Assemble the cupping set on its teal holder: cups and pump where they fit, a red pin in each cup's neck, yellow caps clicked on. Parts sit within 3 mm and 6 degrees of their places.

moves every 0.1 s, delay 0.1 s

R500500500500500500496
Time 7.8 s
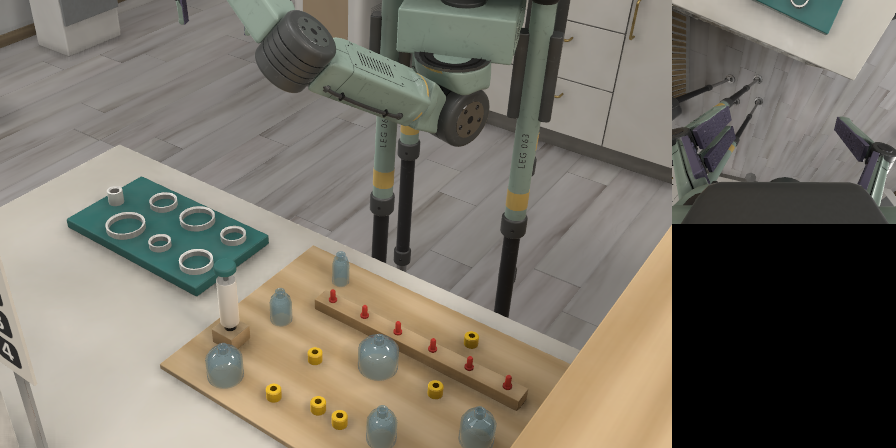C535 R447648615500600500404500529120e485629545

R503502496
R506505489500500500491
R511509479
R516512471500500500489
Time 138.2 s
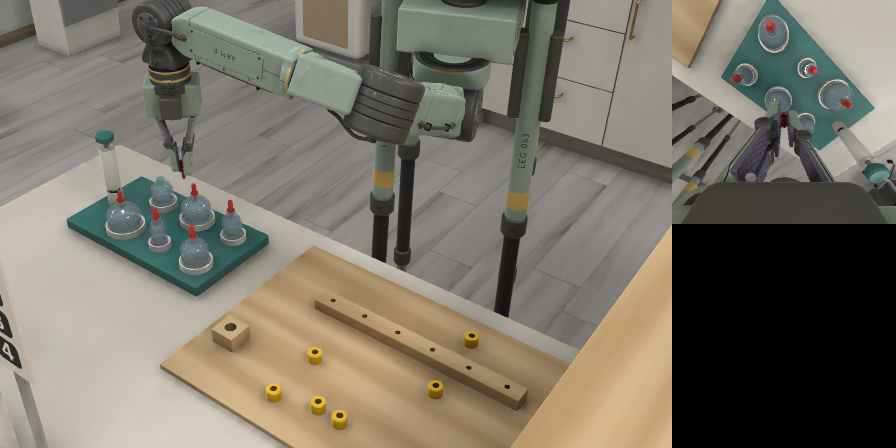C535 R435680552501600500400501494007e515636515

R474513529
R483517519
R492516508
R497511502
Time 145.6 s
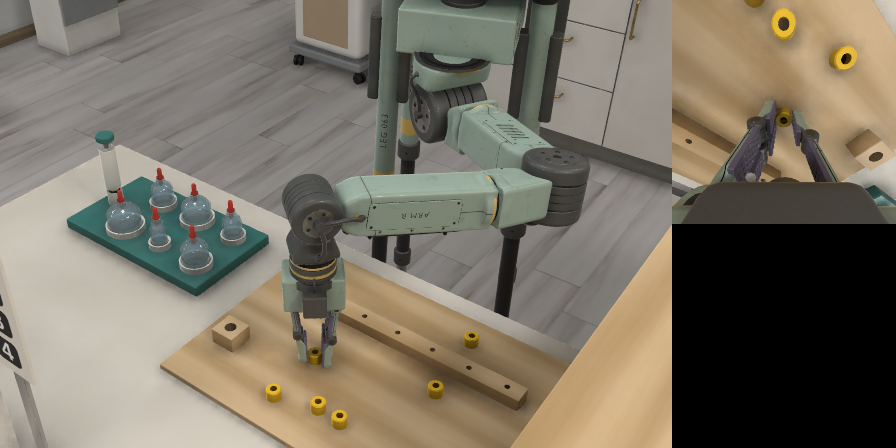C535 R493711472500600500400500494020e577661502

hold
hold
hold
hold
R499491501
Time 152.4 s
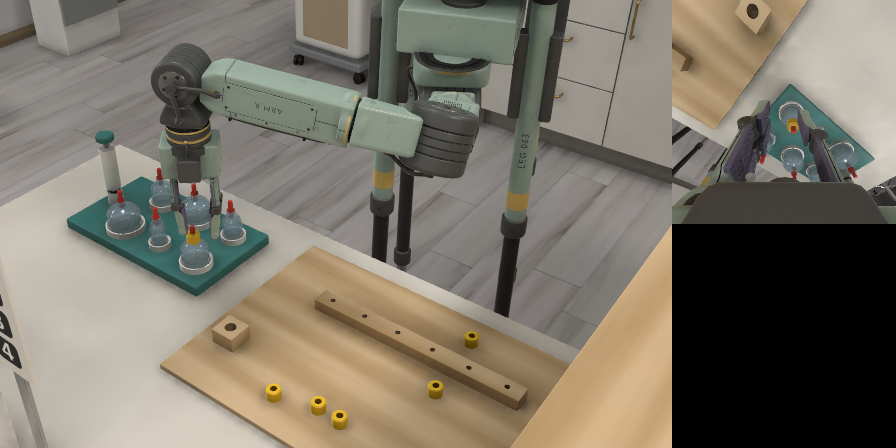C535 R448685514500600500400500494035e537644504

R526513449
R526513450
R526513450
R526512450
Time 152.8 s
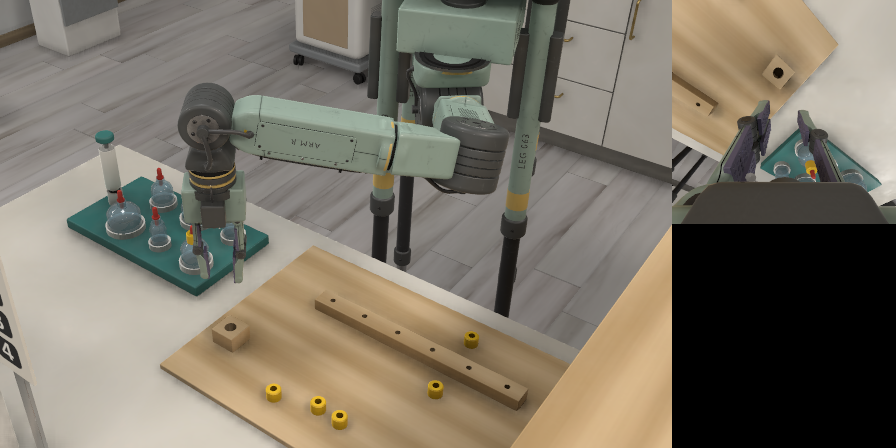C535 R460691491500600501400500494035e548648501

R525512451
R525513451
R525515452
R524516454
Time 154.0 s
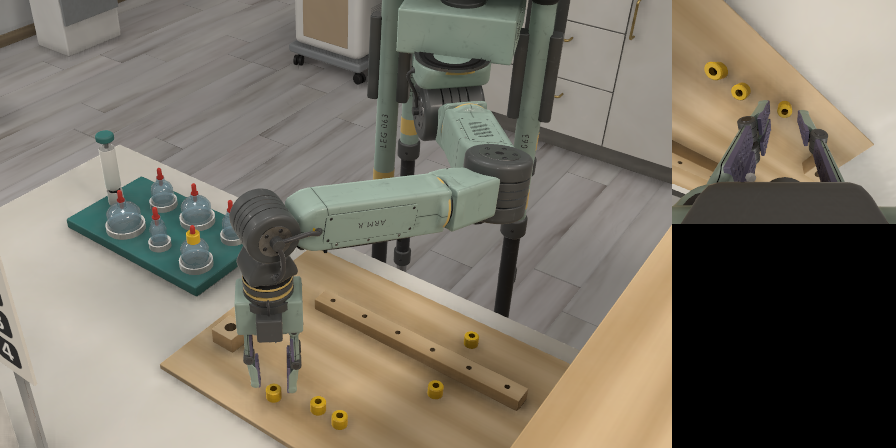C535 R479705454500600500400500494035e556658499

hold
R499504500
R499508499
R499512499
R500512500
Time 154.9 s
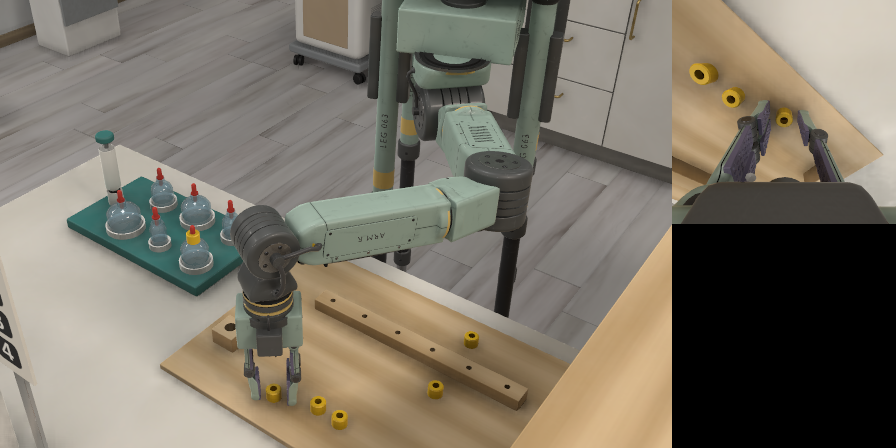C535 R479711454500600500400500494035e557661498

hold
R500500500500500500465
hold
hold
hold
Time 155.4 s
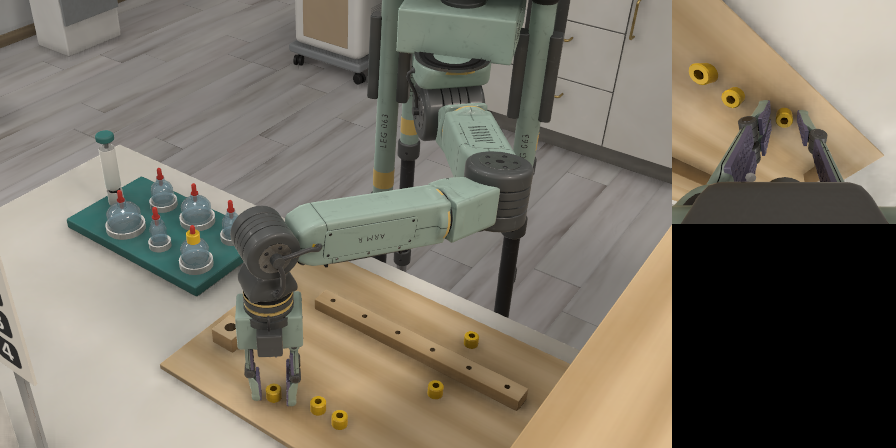C535 R479711454500600500400500494031e557661498

hold
hold
hold
hold
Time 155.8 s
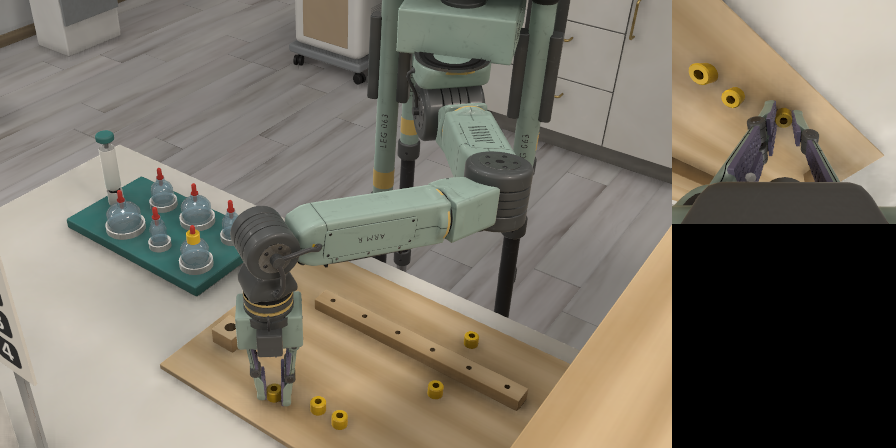C535 R479711454500600500400500494019e557661498

hold
hold
R499493503
R498486508
R495482519
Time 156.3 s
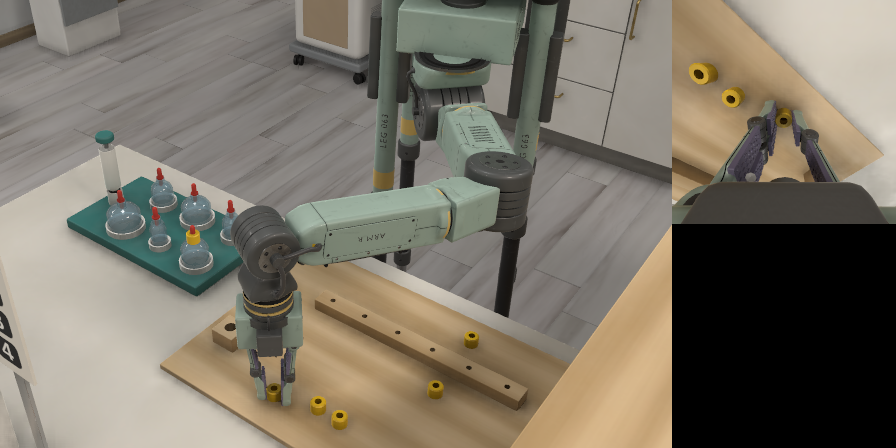C535 R479710454500600500400500494019e557660499

R492482531
R489482543
R488483549
R487485551
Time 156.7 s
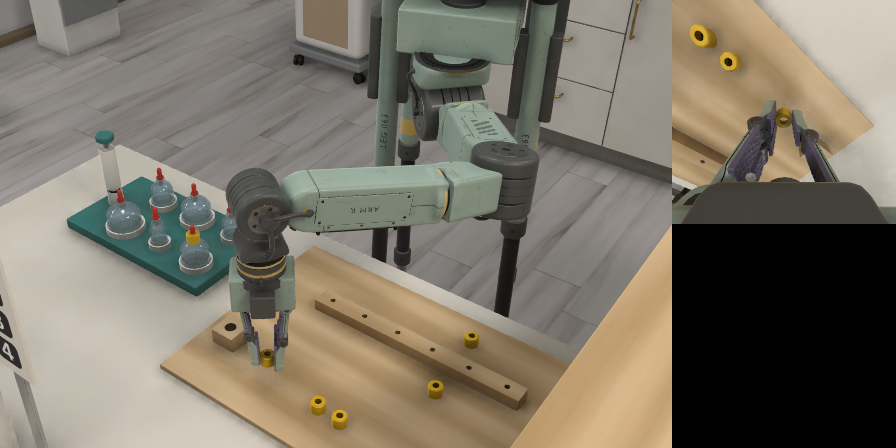C535 R476703466500600499400500494019e559656499

R486485552
R486486551
R486486552
R486486552
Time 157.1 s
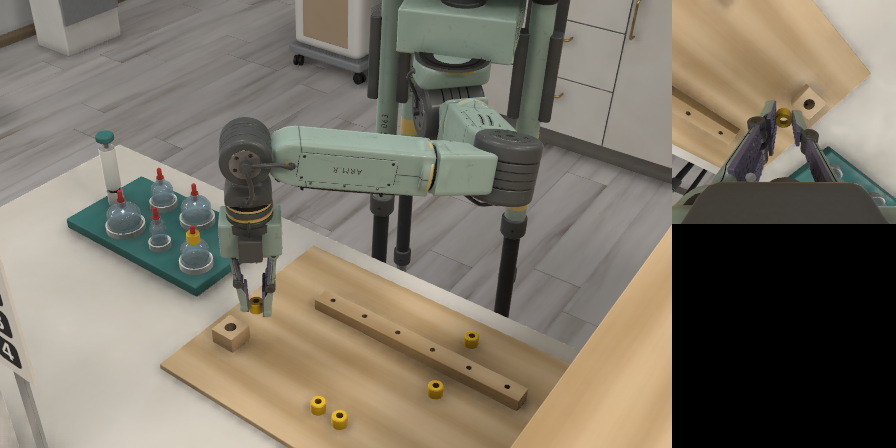C535 R471697486500600499400500494019e559652501

R487486553
R487486552
R486486552
R486486551
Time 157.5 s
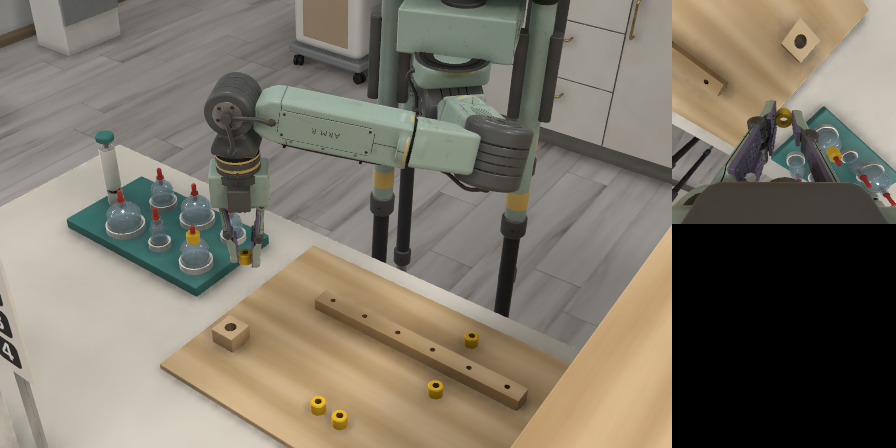C535 R465691508500600499400500494019e554647502

R486487552
R486488552
R488491547
R490496538
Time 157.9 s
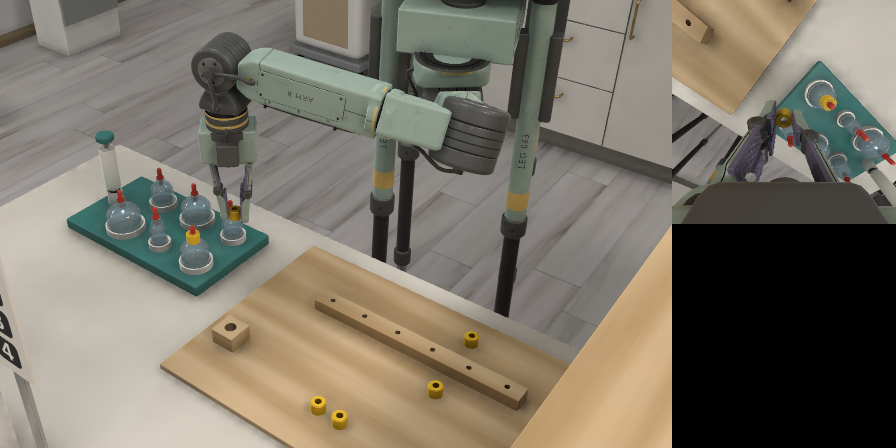C535 R460686529500600499400500494019e545641504

R492501529
R495505517
R498507507
R500505501
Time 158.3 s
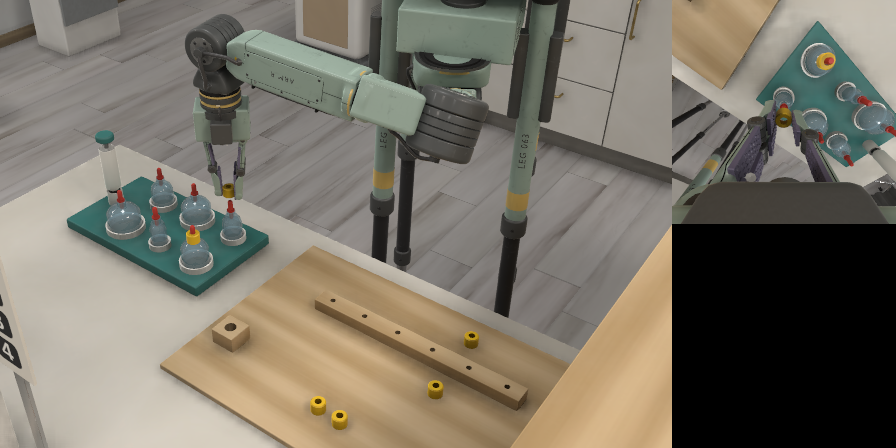C535 R457686542500600500400500494019e538638506

hold
hold
hold
hold
R500505499
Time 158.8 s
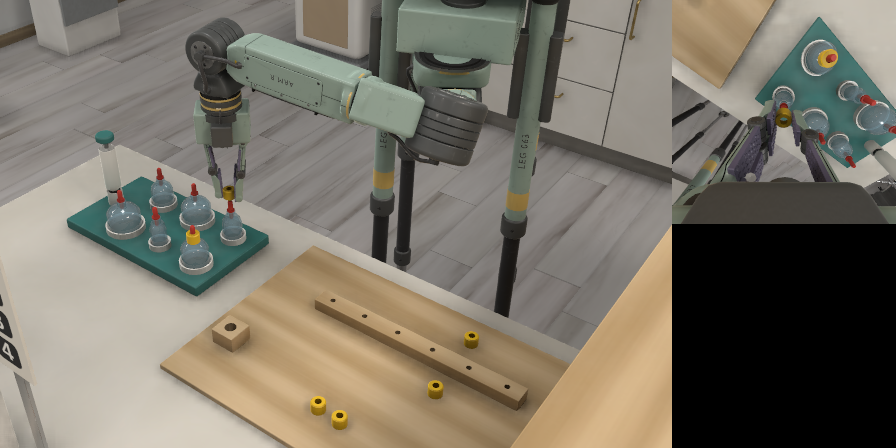C535 R457687542500600500400500494019e538639506

R500511499
R500514500
R500514500
R500513500
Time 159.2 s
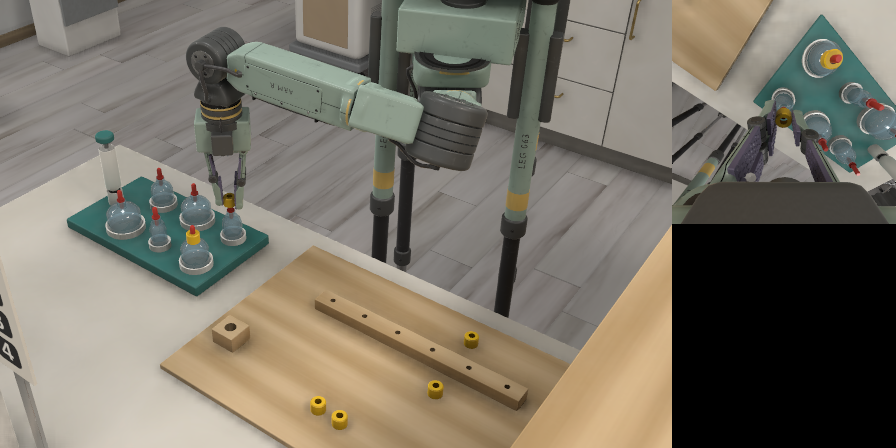C535 R457691542500600500400500494019e538640505

R500511500
R500507500
hold
hold
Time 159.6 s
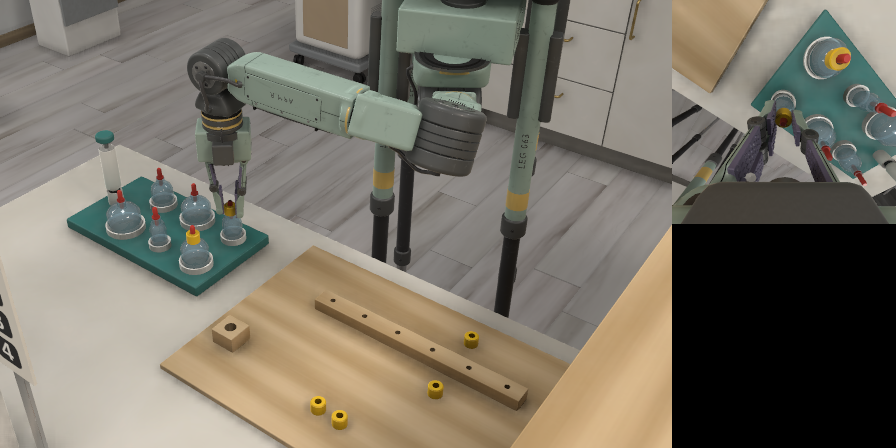C535 R456695542500600500400500494019e538642504

hold
R500504500
R500508500
R500509500
R500509500
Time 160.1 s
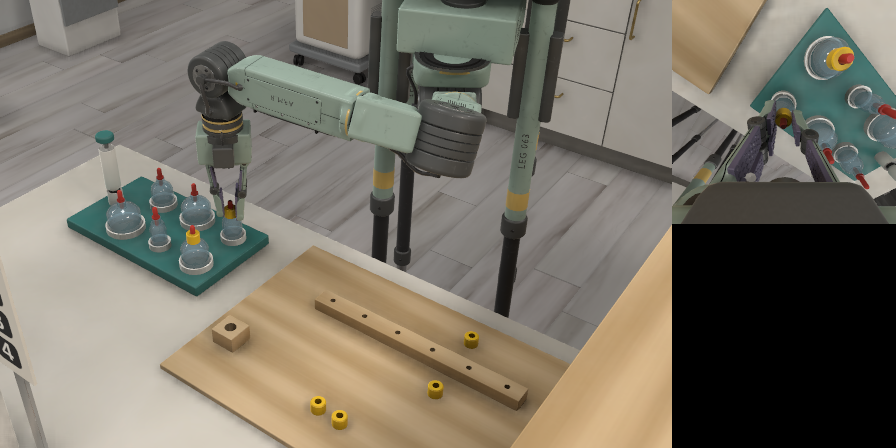C535 R457696542500600500400500494019e538643504

R500509500
hold
R500507500
R500503500
R500499500
R500497500
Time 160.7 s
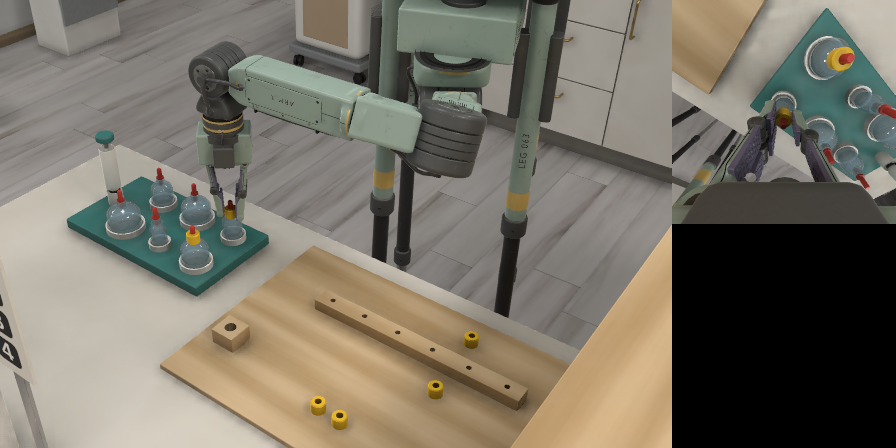C535 R457696542500600500400500494019e538643504

R500495500
hold
hold
hold
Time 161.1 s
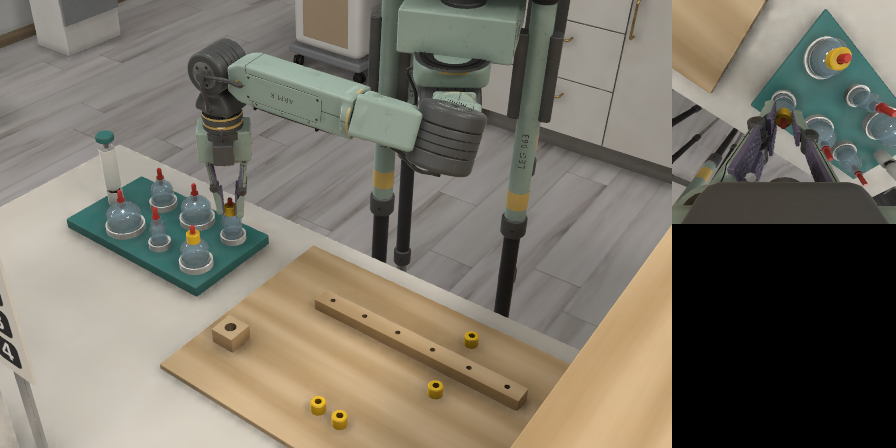C535 R457695542500600500400500494019e538642504

hold
R500502500
R500504500500500500516
hold
hold
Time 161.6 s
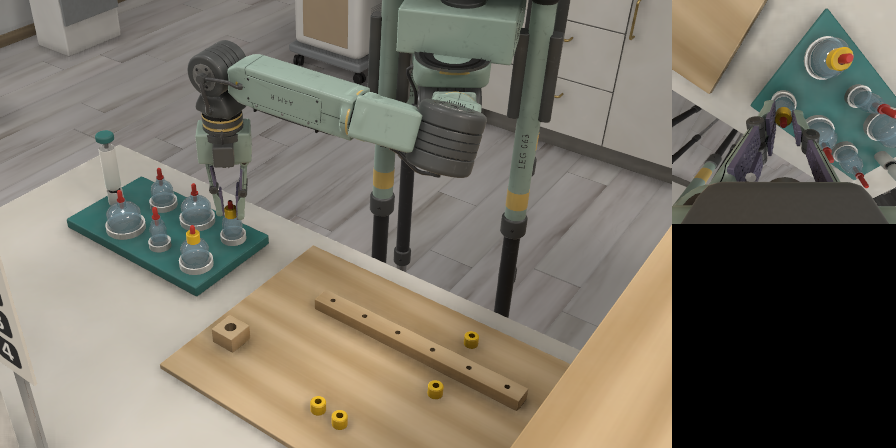C535 R457696542500600500400500494024e538643504

hold
hold
hold
R500492500
R500483499
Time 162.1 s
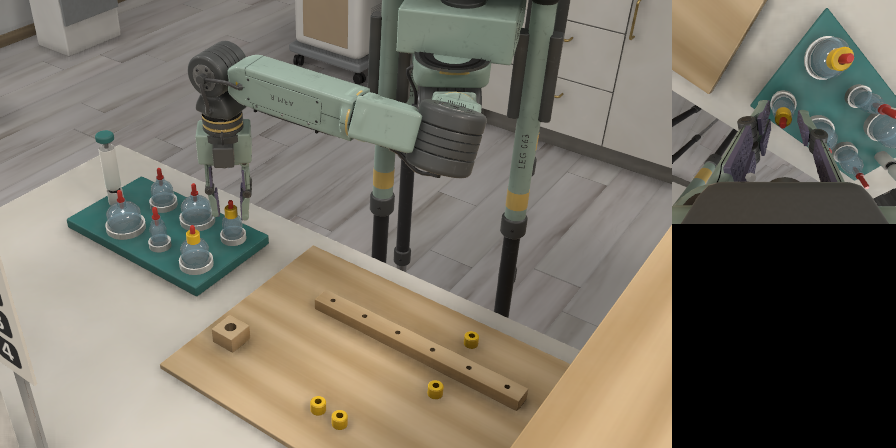C535 R457696542500600500400500494035e538643504

R503474492
R507473482
R514481466500496500500
R519495455500493500500
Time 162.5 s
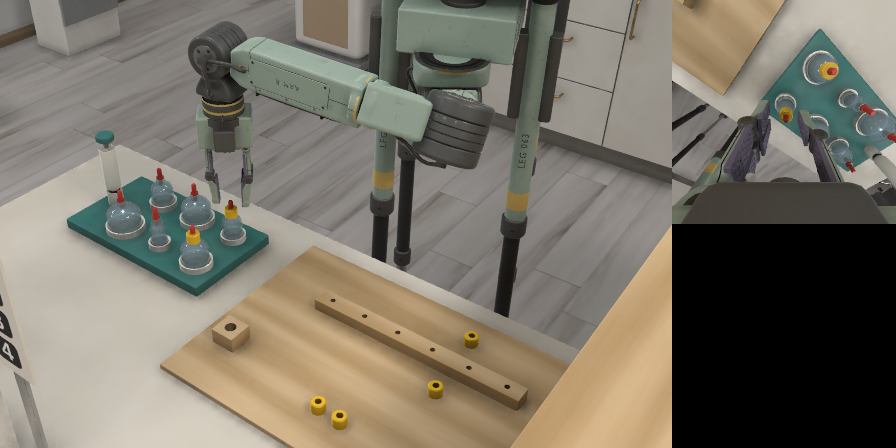C535 R458686537500600500400500494035e541640505

R522504447500490500500
R521508448500488500500
R521510448500487500500
R521510448500486500500
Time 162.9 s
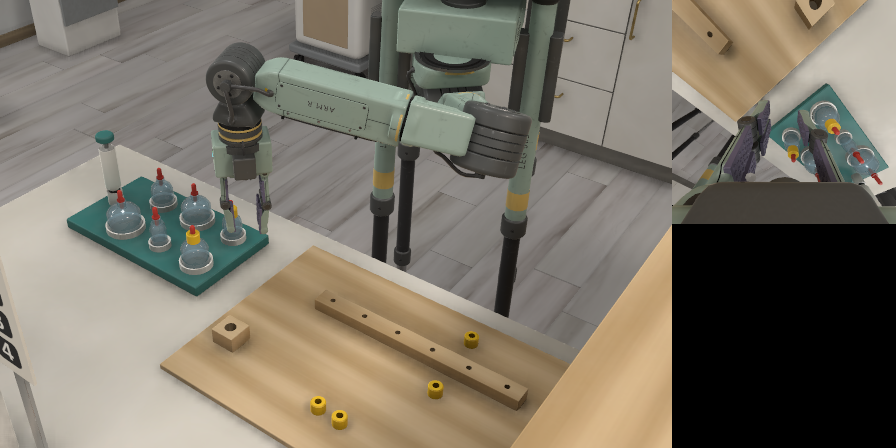C535 R467687516500600501402500479035e554643503

R522510447499484500500
R521510448499483500500
R521510448499483500500
R521510447500483499500
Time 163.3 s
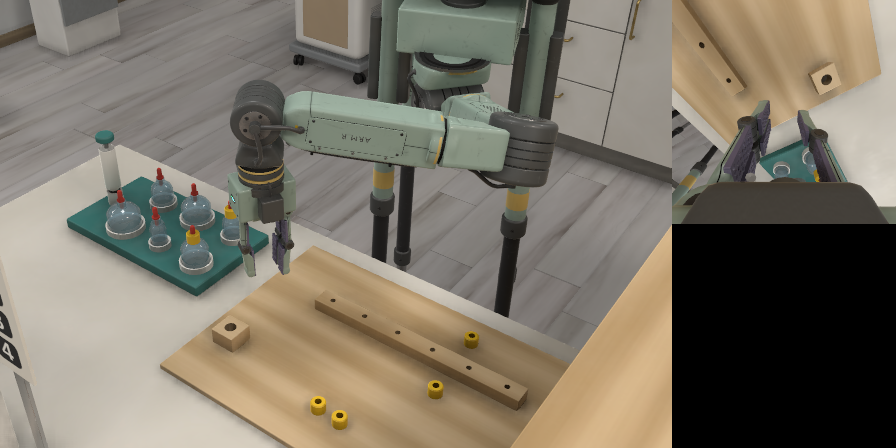C535 R475691495499600501409500458035e564646503

R521509448499483499500
R521510449499484500500
R521510449499485500500
R521511448499485500500
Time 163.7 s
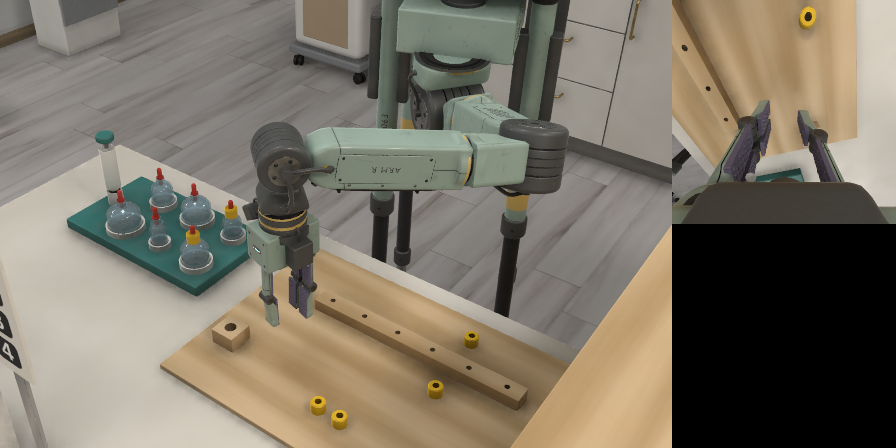C535 R483695476500600500420500440035e568649503

R520511450499486500500
R519512454499487500500
R515513462499489500500
R510514473499491500500
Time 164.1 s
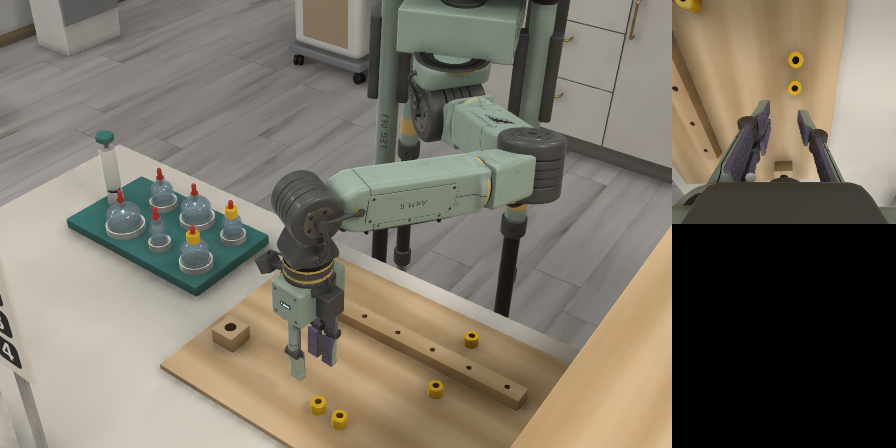C535 R493700453500600501435500424035e568652502

R505513485499495500500
R501510494
hold
R499502500
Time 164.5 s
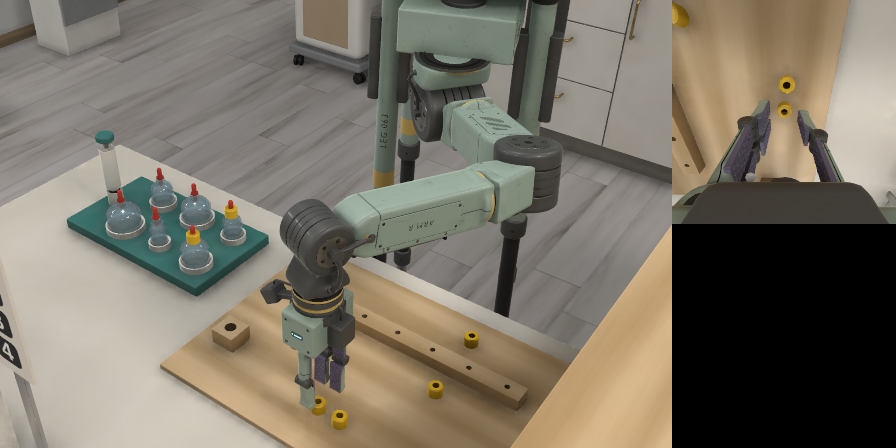C535 R495705448500600500440500420035e567655501

hold
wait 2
R500504500
R500508500
R500512500
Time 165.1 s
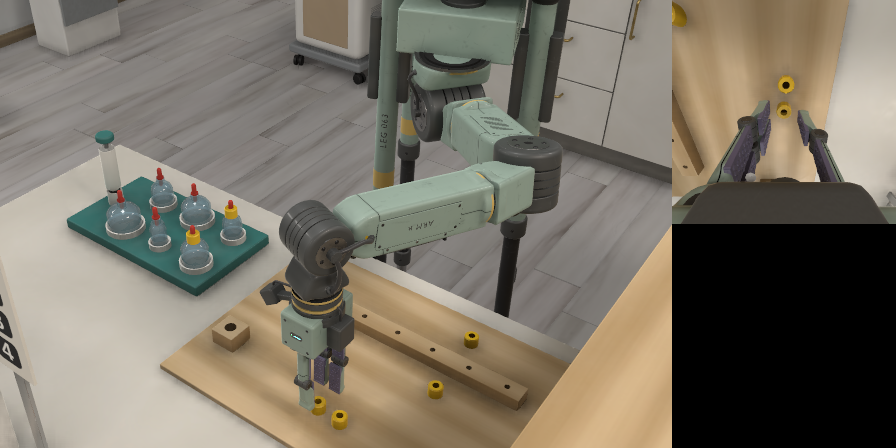C535 R494705448500600500440500420035e567655501

R500512500
R500510500
R500507500
R500504500
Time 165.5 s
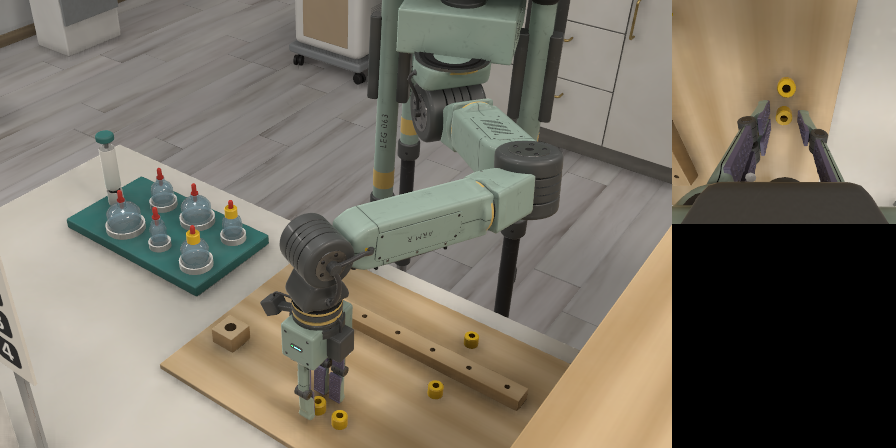C535 R494710448500600500440500420035e568658500

hold
hold
R500500500500500500465
hold
hold
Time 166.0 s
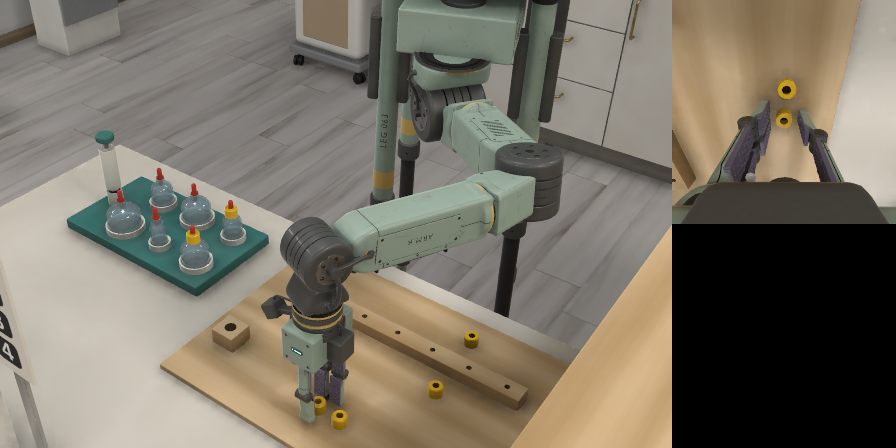C535 R495711448500600500440500420035e568658500

hold
hold
hold
hold
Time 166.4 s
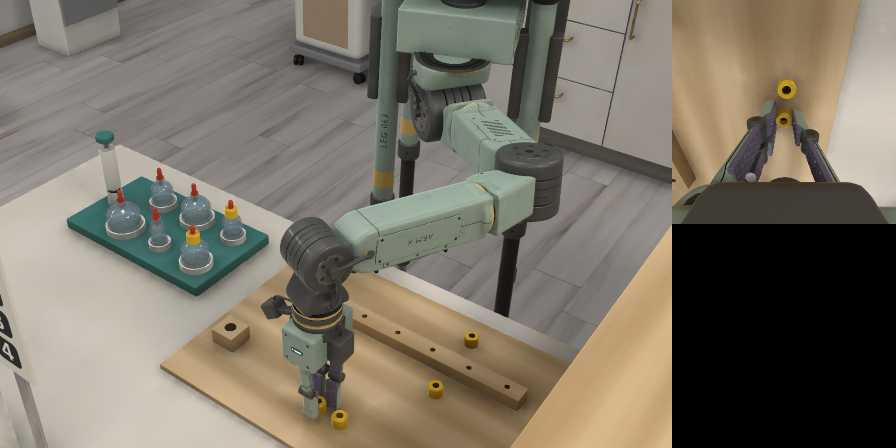C535 R495711448500600500440500420020e568658500

hold
hold
hold
R497493502
R492485506
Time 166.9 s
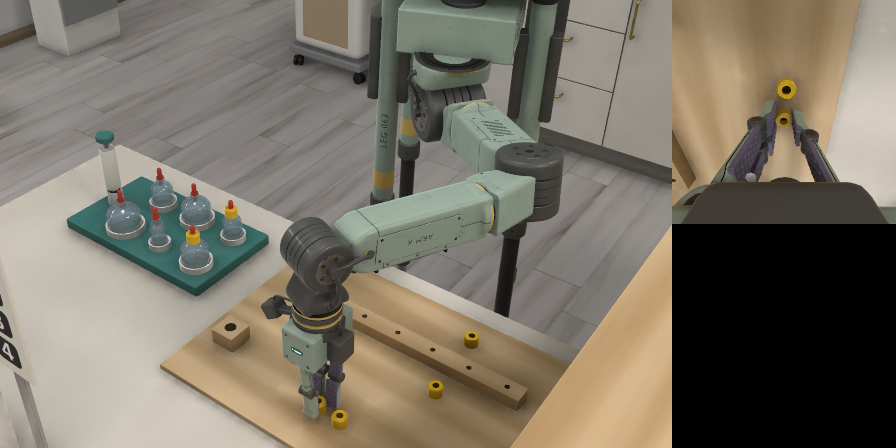C535 R495711448500600500440500420019e568658500

R480481516
R470482525
R461485533
R457486536
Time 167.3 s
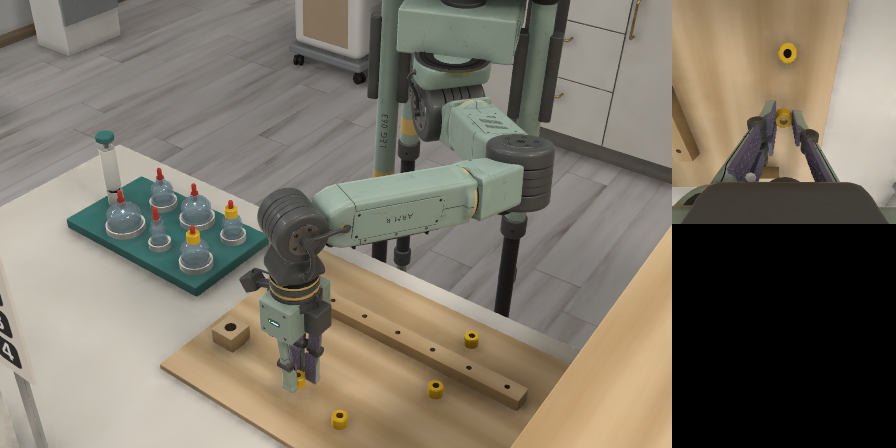C535 R486704455500600500440500420019e564654501

R455487538
R457487538
R458488540
R460488541
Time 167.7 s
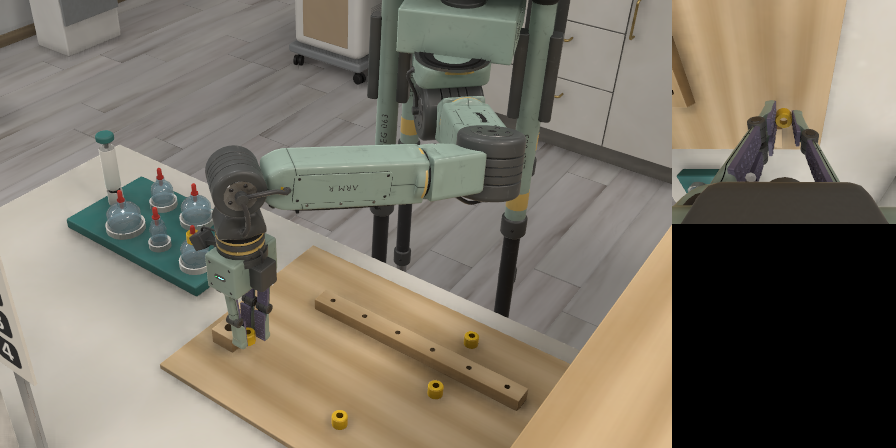C535 R468699471500600500440500420019e553651501

R460488543
R462488544
R464487546
R466488548
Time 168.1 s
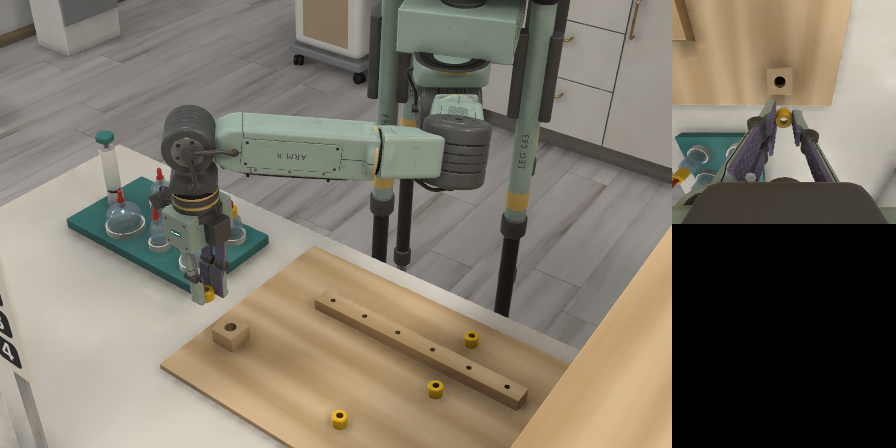C535 R453694486500600500440500420019e541647502

R469488549
R471488550
R473487551
R474488552
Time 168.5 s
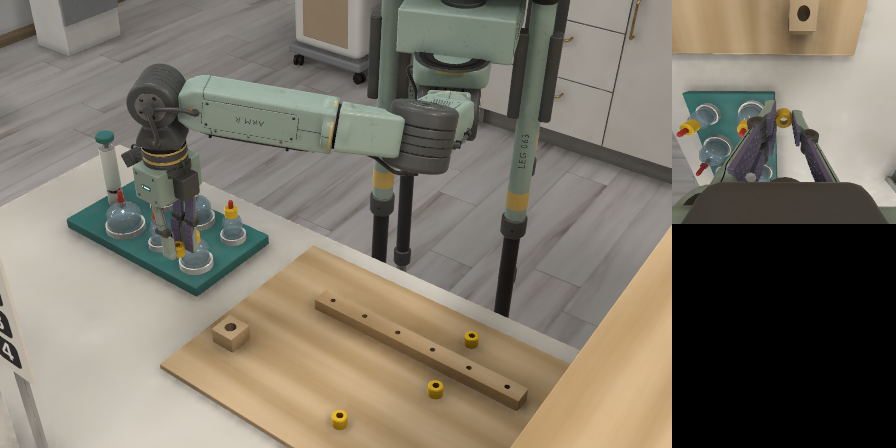C535 R439689509500600500440500420019e530643506

R475490553
R477493550
R480496543
R485501531
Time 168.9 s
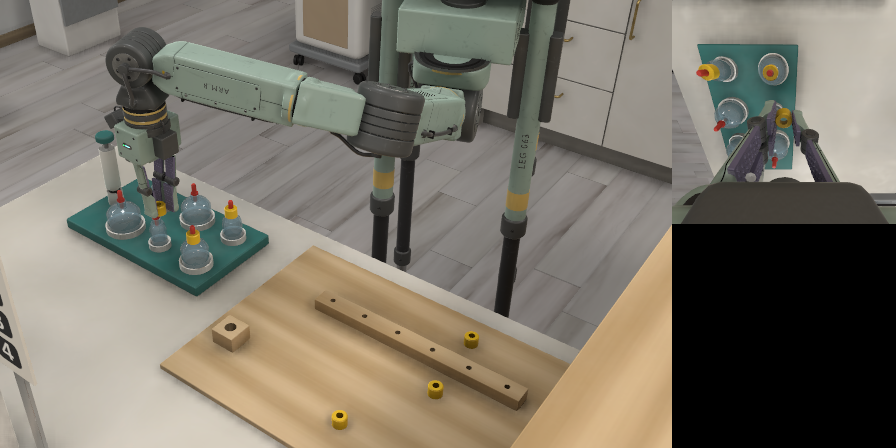C535 R429685530500600499440499420019e518639511

R491506518
R496509508
hold
hold
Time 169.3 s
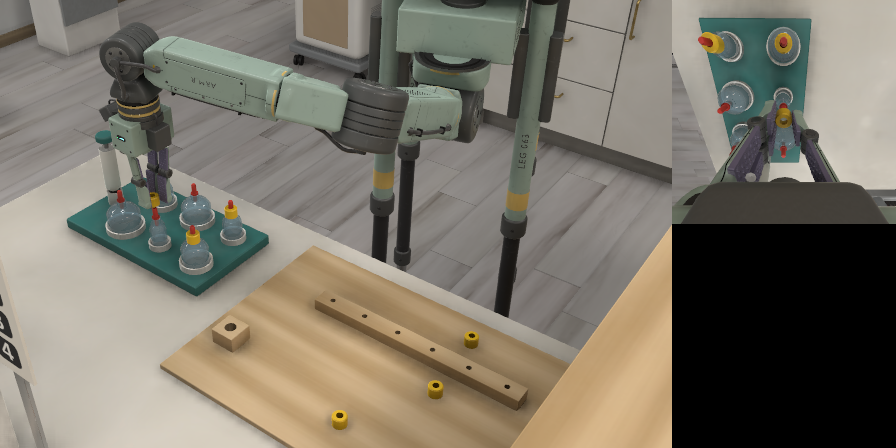C535 R426687537500600500440500420019e513639514

hold
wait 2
R501505500
R501510500
R501514499
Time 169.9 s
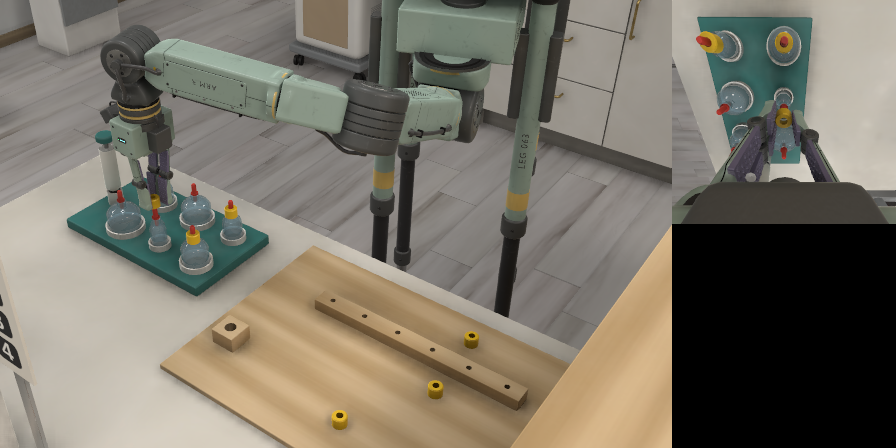C535 R426688537500600500440500420019e513640514

R500513499
R500512500
R500511500
R500507500
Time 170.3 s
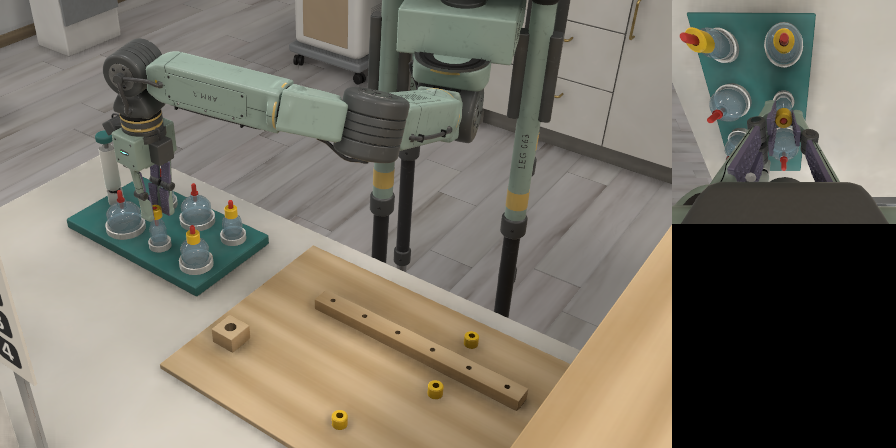C535 R426694536500600500440500420019e513642512

hold
hold
R500503500
R500508500
R500510500
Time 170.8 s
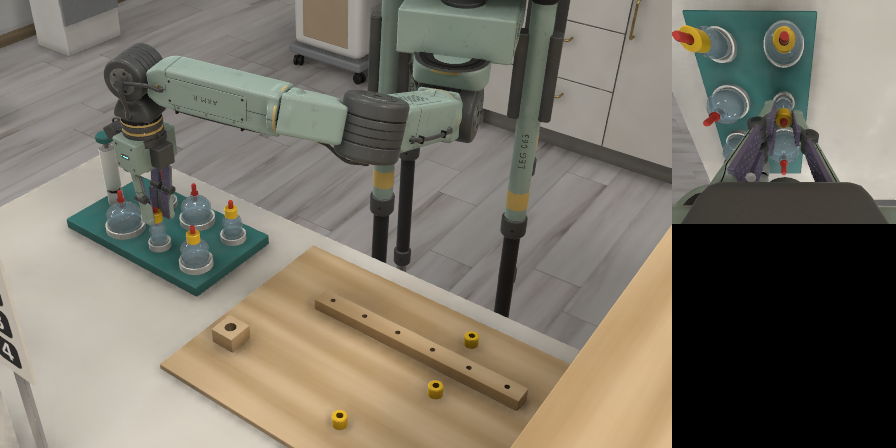C535 R426695536500600500440500420019e513643512

R500509500
R500509499
hold
R500506499
R500503499
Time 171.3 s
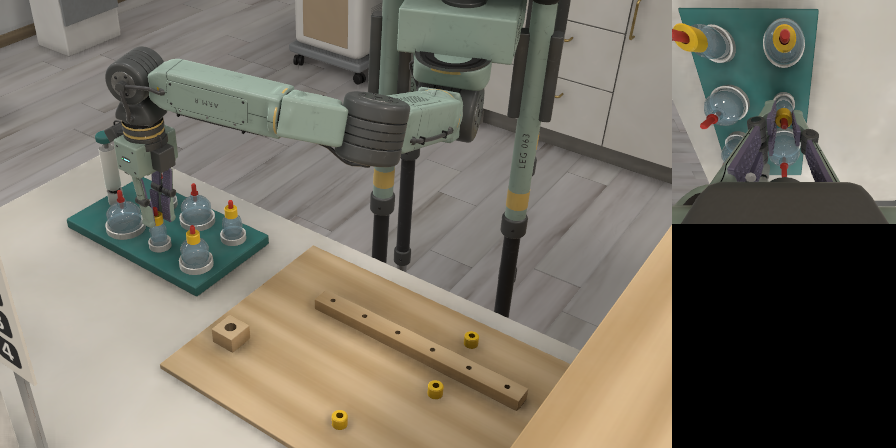C535 R426696537499600500440499420019e513644512

R500499499
R500496500
R500495500
R500496500
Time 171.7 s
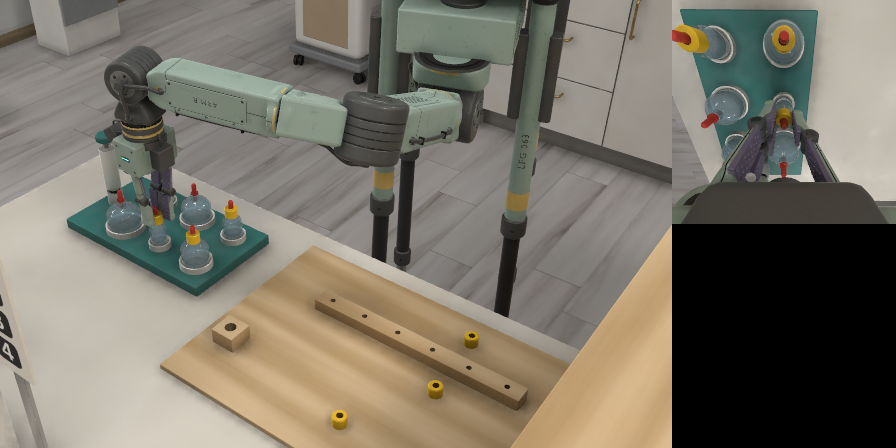C535 R426696536500600500440500420019e513643512

hold
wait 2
R500502500
R500504500500500500515
R500504500
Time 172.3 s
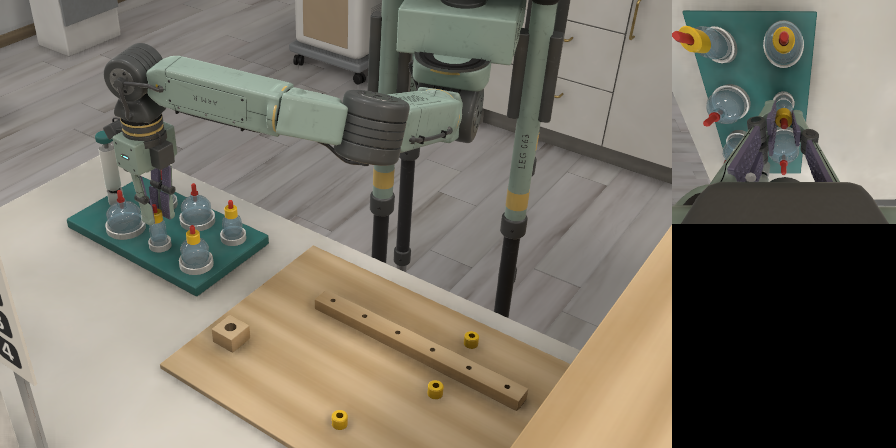C535 R426695536500600500440500420019e513643512

hold
hold
hold
hold
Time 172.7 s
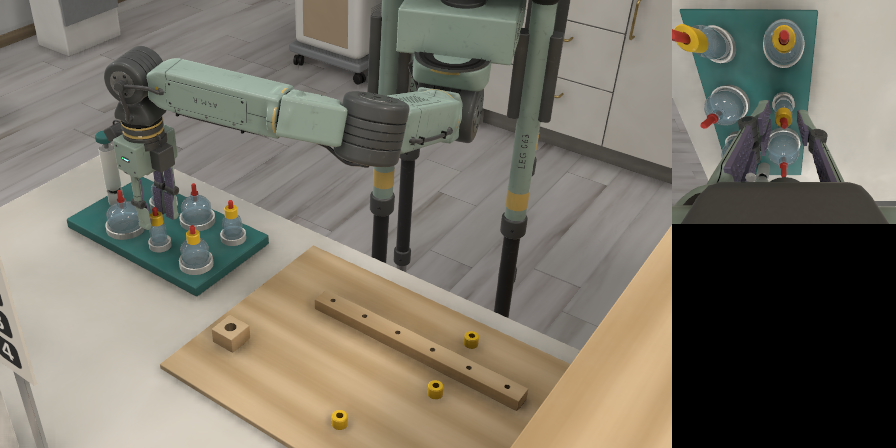C535 R426696536500600500440500420034e513643512

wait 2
R500492500
R501482499
R503471495
R507467487
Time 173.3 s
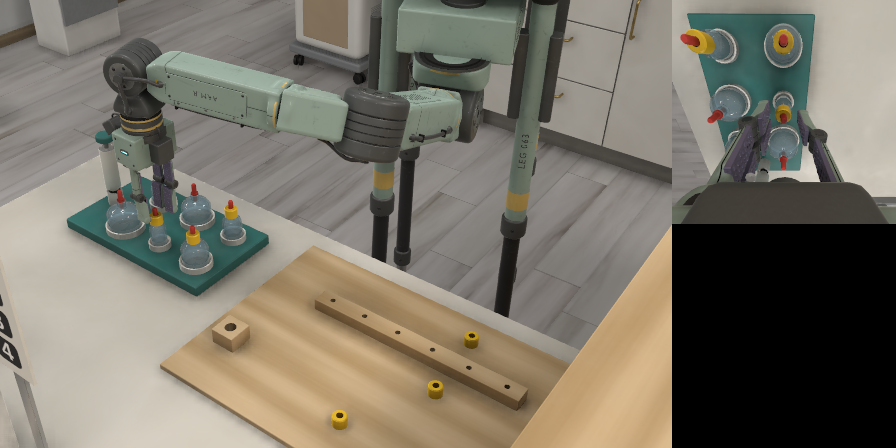C535 R426693536500600500440500420034e513642512

R515475471
R522488458
R525500450
R526506449
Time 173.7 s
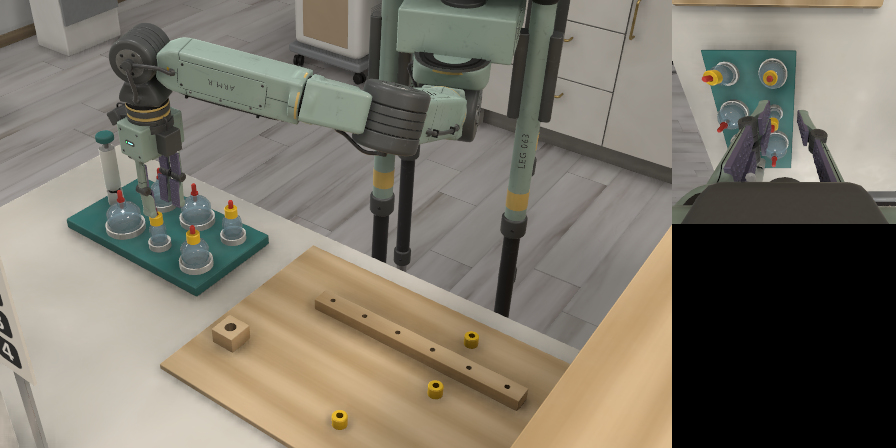C535 R433683523499600500440500420034e520638511

R527509450
R528510450
R528509452
R529509453
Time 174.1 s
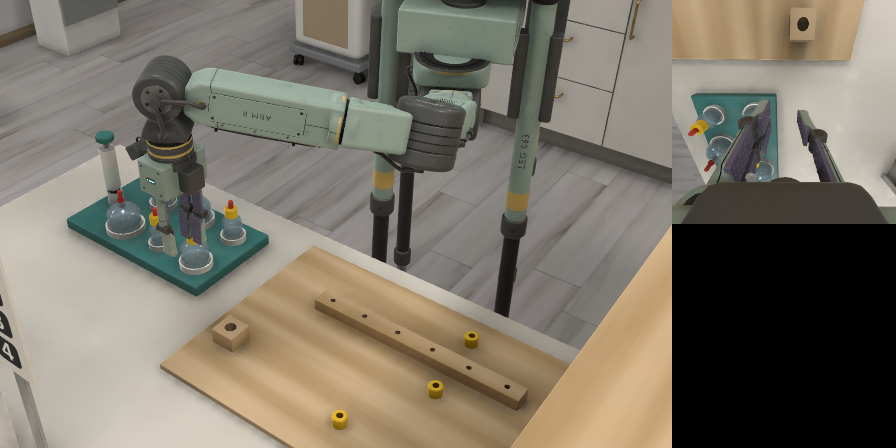C535 R444686503500600500440500420034e532642506

R531509453
R533510454
R534510456
R535509456
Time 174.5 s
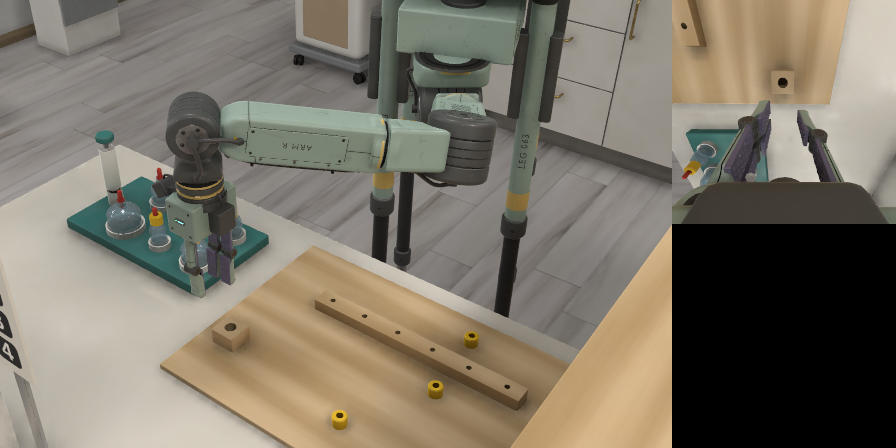C535 R457690484500600500440500420034e543645503

R537509458
R539509459
R540509462
R542510462
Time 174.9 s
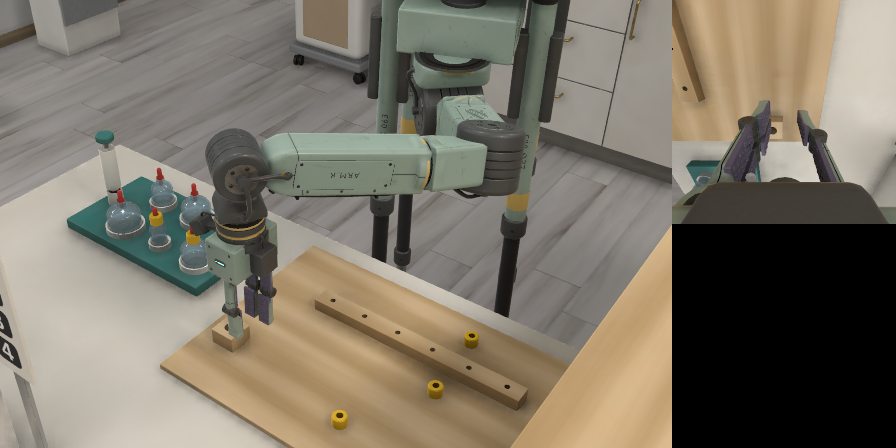C535 R472694467500600500440500420034e553648501

R543510463
R542510464
R542510466
R539512468
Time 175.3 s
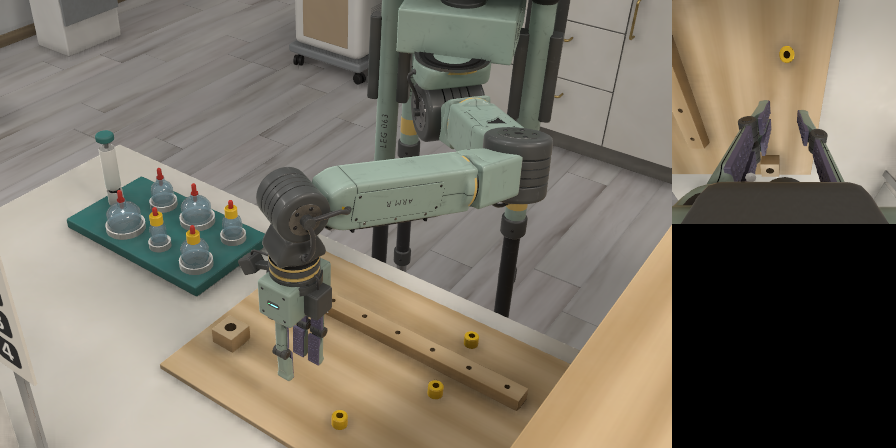C535 R489698452499600500440500420034e563652501

R532514473
R522514481
R511511491
R505509496
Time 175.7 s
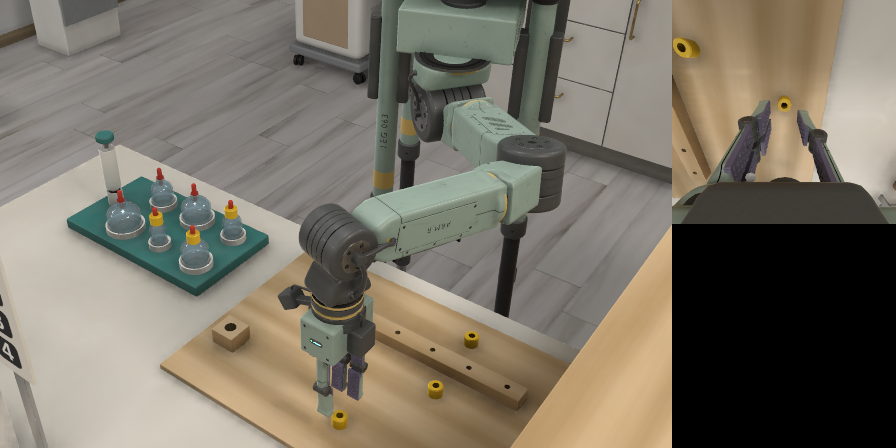C535 R501703442500600500440500420034e568655501

R501506499
hold
hold
hold
hold
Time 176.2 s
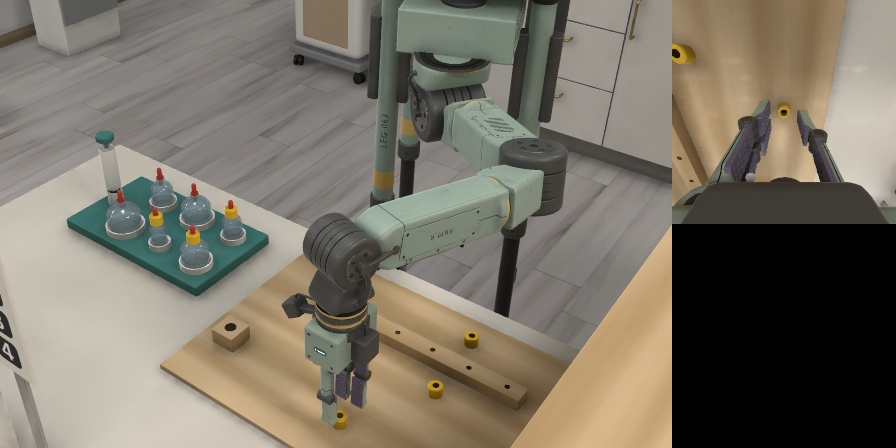C535 R502705441500600500440500420034e569656501

R500504500
R500508500
R500512500
R499512500
R500511500
